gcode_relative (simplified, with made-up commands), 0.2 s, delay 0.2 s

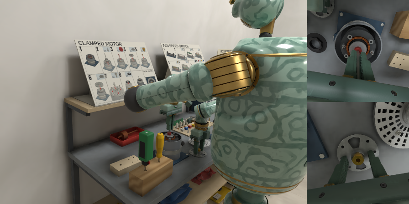R 313 -138 20, -1 0 -100, -1 -100 0, 42. L 402 1 154, -1 1 -100, 1 100 1, 8. Base. Camera -194 779 548, 65 -71 -27, -73 -68 5

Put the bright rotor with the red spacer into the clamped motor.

T2 G91 G1 X0.1 Y0.2 Z-3.3 A0.0 B0.0 C0.0 S0.0
